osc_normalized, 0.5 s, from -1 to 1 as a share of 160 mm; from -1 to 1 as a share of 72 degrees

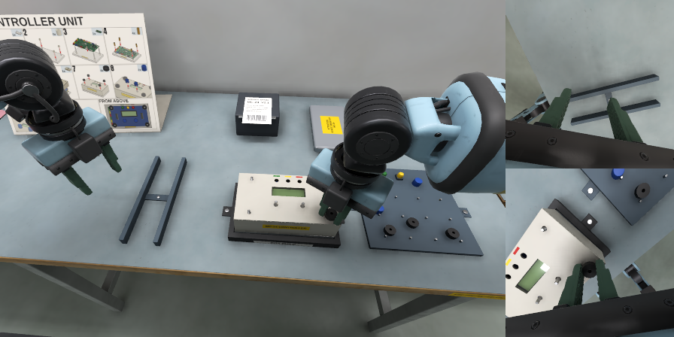R 437 -123 890, 1 0 -100, -55 -83 0, 20. L 471 319 916, -1 0 -100, 87 -48 -1, 55. Base. Head 4 50. Camera 196 6 1292, 64 5 -77, 7 -100 0

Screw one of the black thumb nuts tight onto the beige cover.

[0.000, 0.000, 0.000, 0.008, 0.000, -0.654, 0.81, 0.000, 0.000, 0.000, 0.000, 0.000, 0.000, 0.00, 0.000, 0.000, 0.000, 0.000, 0.000]
